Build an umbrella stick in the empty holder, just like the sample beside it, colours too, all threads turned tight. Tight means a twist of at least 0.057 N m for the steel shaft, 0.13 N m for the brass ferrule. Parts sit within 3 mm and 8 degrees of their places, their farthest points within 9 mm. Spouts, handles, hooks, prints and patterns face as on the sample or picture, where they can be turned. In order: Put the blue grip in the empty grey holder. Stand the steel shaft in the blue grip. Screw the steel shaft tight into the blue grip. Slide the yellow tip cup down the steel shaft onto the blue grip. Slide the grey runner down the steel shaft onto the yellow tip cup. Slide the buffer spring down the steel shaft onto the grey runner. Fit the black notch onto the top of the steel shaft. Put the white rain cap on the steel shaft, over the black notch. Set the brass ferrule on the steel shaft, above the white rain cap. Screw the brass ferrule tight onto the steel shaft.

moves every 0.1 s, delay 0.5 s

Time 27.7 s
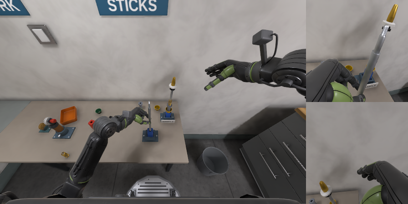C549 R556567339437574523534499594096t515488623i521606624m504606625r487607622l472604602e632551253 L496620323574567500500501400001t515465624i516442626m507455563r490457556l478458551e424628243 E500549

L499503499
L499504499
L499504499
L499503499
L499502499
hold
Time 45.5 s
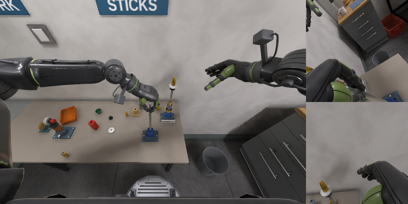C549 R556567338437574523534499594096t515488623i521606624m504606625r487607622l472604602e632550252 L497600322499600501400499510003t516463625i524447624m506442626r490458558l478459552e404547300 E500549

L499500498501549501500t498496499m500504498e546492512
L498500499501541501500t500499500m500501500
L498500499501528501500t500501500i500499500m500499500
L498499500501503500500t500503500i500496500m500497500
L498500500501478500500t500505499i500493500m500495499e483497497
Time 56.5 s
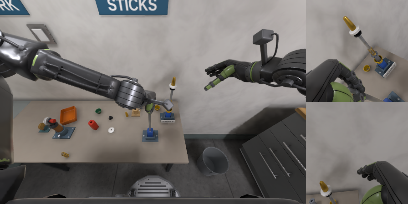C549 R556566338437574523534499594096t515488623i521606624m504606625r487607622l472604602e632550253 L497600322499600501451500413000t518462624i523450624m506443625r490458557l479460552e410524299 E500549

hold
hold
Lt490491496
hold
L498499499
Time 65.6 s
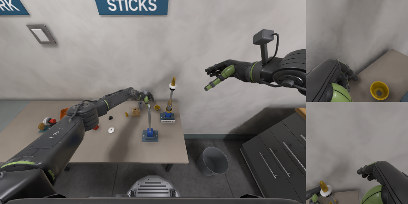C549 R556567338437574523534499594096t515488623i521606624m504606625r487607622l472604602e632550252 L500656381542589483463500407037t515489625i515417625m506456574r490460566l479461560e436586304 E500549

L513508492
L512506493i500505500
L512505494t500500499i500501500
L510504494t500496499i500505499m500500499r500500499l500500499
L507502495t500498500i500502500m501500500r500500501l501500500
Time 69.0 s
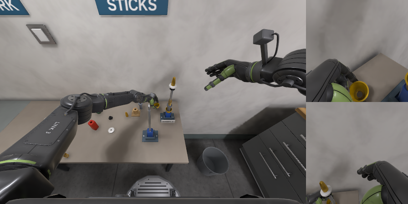C549 R556567338437574523534499594096t515488623i521606624m504606625r487607622l472604602e632550252 L508650371543589486467501406019t515477624i515429625m506456567r490459560l479459554e430571308 E500549

L481454473500495500500
L481454473500495500500
Re500500500 L481456472499494500500e472476483
L482456472499495500500e475474482
Re500501503 L484456471499495500500e478476481
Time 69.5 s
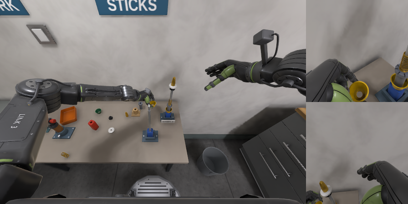C549 R556567338437574523534499594096t515488623i521606624m504606625r487607622l472604602e632550252 L499631359544589490476500403019t515477624i515429625m506456567r490459560l479459554e411558304 E500549

L486456470499495500500e481477481
L489457467499495500500
L492457466499495500500
L494463468499495500500
L497470473499496501500
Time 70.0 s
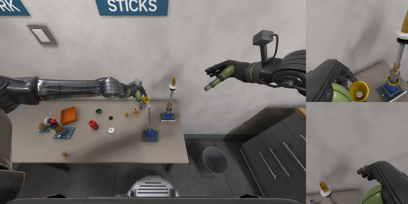C549 R556567338437574523534499594096t515488623i521606624m504606625r487607622l472604602e632550252 L489607345545589495487501401019t515477624i515429625m506456567r490459560l479459553e394547293 E500549

L499478480499498501500
L500486487499499500500e500489496
L500493493
hold
hold
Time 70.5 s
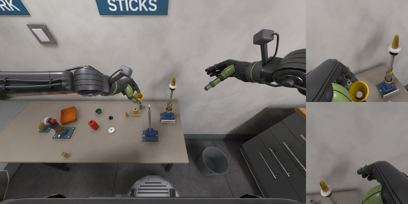C549 R556566338437574523534499594096t515488623i521606624m504606625r487607622l472604602e632550253 L485587330545589500497501400019t515477624i515429625m506456567r490459560l479459553e388538286 E500549

hold
hold
hold
L500500499
Lt499495499i501505499r499499499
hold
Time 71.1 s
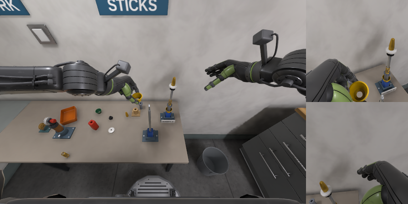C549 R556567338437574523534499594096t515488623i521606624m504606625r487607622l472604602e632550253 L485582326544590500499500400019t515477624i515429625m506456567r490459560l479459553e387534283 E500549

L499499499
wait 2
L503499497
L509499496
L517499493501500500500
L522499492
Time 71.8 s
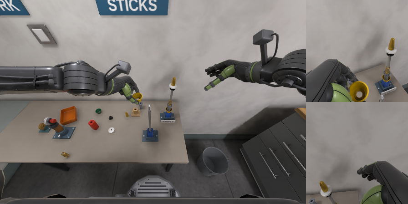C549 R556567338437574523534499594096t515488623i521606624m504606625r487607622l472604602e632550253 L485582326544590500499500400019t514477624i515429625m506456567r490458559l478459553e387534284 E500549

L521500492
L516502493
L509504495
L503506497
L500508498
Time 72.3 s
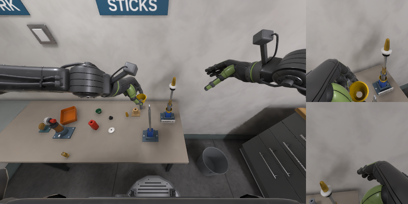C549 R556567338437574523534499594096t515488623i521606624m504606625r487607622l472604602e632550253 L490582324544590500499501400019t514477624i515429625m506456567r490458559l478459553e391533287 E500549

L499510499t502495499e502502502
L499513499e503506503
L499514499e502508503
L499515499500499500500e501510504
L499514499e501511504
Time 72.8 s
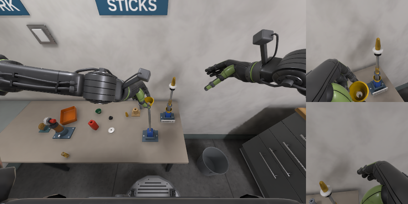C549 R556567338437574523534499594096t515488623i521606624m504606625r487607622l472604602e632550253 L496585322544590501499501400019t514477624i515429625m506456567r490458559l478459553e397533294 E500549

L499515499e502512504
L499517499e502512504
L499523499e501516504
L499530499e503521505
L499536499e503526505
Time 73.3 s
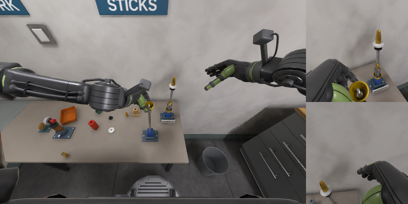C549 R556567338437574523534499594096t515488623i521606624m504606625r487607622l472604602e632550253 L497593322544590501499501400019t515477624i515429625m506456567r490458559l478459553e398537295 E500549

L499538500e502528504
L498541499t499495500e503530502
L499539499e504527502
L499539499e504529500
L499540499e504529499
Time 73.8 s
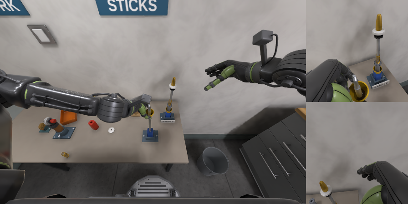C549 R556567338437574523534499594096t515488623i521606624m504606625r487607622l472604602e632550253 L497608322545589501499501400019t515477624i515429625m506456567r490458559l478459553e400548298 E500549

L499538499e506526499
L499534499e505523498
L499527499e504519498
L499517500e503513498
L499509499e501507499
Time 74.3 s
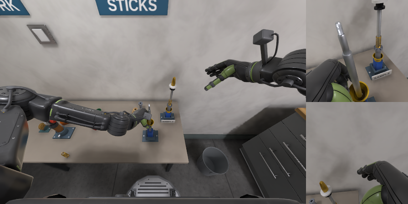C549 R556567338437574523534499594096t515488623i521606624m504606625r487607622l472604602e632550253 L497630322545589501499501400019t514478625i515429625m506456567r490458559l478459553e402564298 E500549

L499503499
L499501499
hold
hold
Lt500497500i500502500
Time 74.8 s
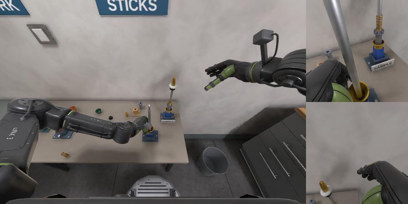C549 R556567338437574523534499594096t515488623i521606624m504606625r487607622l472604602e632550253 L497643322546589501499501400019t514478625i515429625m506456567r490458559l478459553e403572297 E500549

Lt500501500i500501500
Lt500502500i500498500
Lt500504500i500496500
Lt500504500
Lt500504500m500500502r500501501l500501501
Lm500500504r500500502
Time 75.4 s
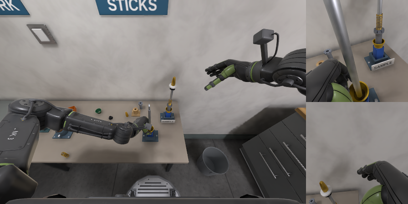C549 R556566338437574523534499594096t515488623i521606624m504606625r487607622l472604602e632550253 L497643322546589501500501400020t514478625i515429625m506456567r490458559l478459553e404573297 E500549

Lt501501500i500499500m500500506r500500502l500500502
Lr500500502l500500502
Lm500500503r500500502
Lm500500502r500500502l500500502
Lr500500502
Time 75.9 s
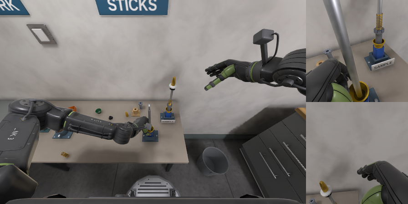C549 R556566338437574523534499594096t515488623i521606624m504606625r487607622l472604602e632550253 L497644322546589501500501400026t514483625i515425625m506456568r490459559l478460554e404573297 E500549

Lr500500502l501500502
L498499499t500507499i500492500r500500502
L496498499
L491496499t500506500r500501501l500501501
L485493499501501500500t500502500i500498500r500501501
L479490502501500500500
L473489508500499499500r500501501l501500501e480483488
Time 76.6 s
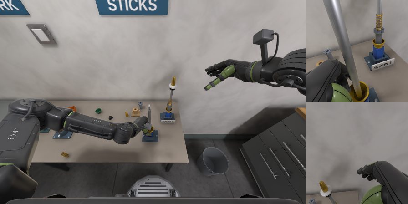C549 R556566338437574523534499594096t515488623i521606624m504606625r487607622l472604602e632550253 L497644322546589501500501400028t515483625i515424625m506457574r490458564l478460558e403573297 E500549

L471491516500497499500t500494500i500505500
L471495526500494499500
L474499534500493498500i500505500
L477502541500492498500t500497500i500503500m500500499r500500499l500500499e497494499
L479505544500491498500t500499500m499500500r500499500l500501500e505497505
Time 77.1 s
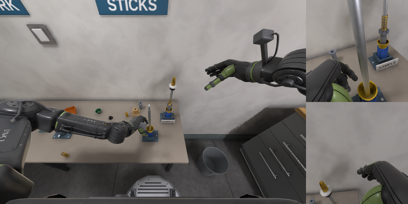C549 R556566338437574523534499594096t515488623i521606624m504606625r487607622l472604602e632550253 L490640323546589502500502400038t515490624i515417625m506457574r490459565l478461559e395568293 E500549

L482507545500490498500t500497500i500504500m500500499r500500499l500500499e507500507
L484509546500490498500t501500500i500500501m500500501r500500501l500500501e511505509
L486512546501490498500i500499500e515509511
L489513543501491498500t500501500e518511512
L493514536501492498500e520513512
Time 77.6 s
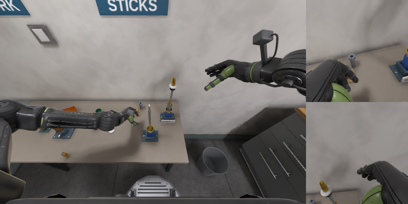C549 R556567338437574523534499594096t515488623i521606624m504606625r487607622l472604602e632550253 L476640342548588507512501401029t515484624i515422625m506456574r490460566l479461559e392564290 E500549

L495511528501493499500
L497508518501495499500
L499505509
L500502502
L499499500
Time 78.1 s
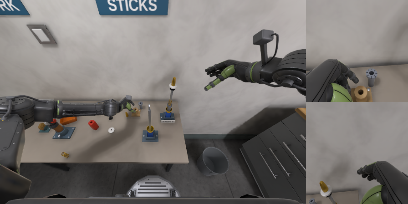C549 R556567338437574523534499594096t515488623i521606624m504606625r487607622l472604602e632550252 L469647367549586515529500404029t515483624i515423625m506457575r490460566l478461560e400569296 E500549

hold
hold
L502501500
L505504501
L509507502
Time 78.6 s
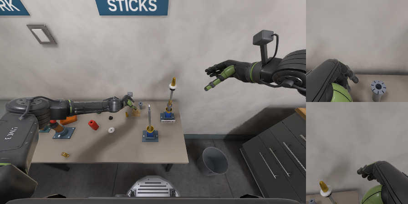C549 R556567338437574523534499594096t515488623i521606624m504606625r487607622l472604602e632550252 L469651375550585519534501406029t515483624i515422625m506457575r490460567l478461560e403571298 E500549

L512509503500499500500t500495500i500505500
L513508503
L514507504i500505500
L512505504t500496500i500505500
L510503503t500497500i500505500e513501506
L507501502t500497500e511500506
